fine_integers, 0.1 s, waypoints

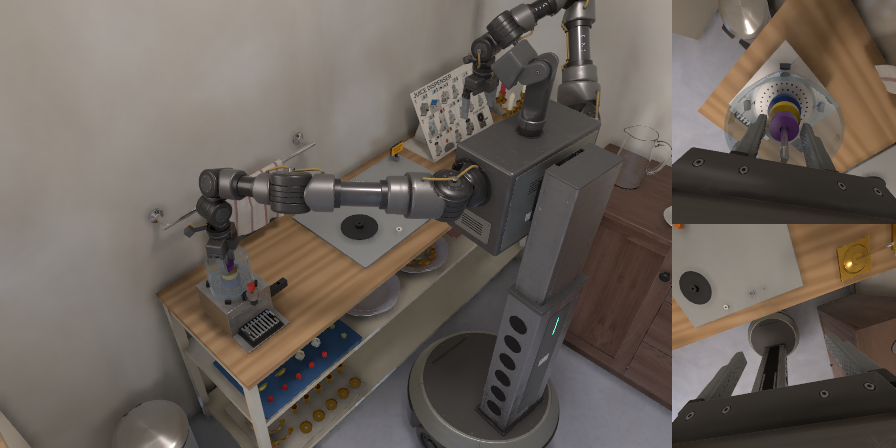R 372 -200 1175, 0 0 -100, 0 -100 0, 110. L 495 691 948, 0 0 -100, 64 -77 0, 47. Base. Camera -621 1094 2094, 61 -44 -66, -61 -79 -4
37233,-20002,117466,-31414,-3,12,11000,49454,69060,94777,-29532,-10711,37,4745,0,0,0

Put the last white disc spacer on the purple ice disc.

37231,-20013,117469,-31412,-4,8,11000,49422,68851,100409,-29600,-10514,26,4745,-1,0,8
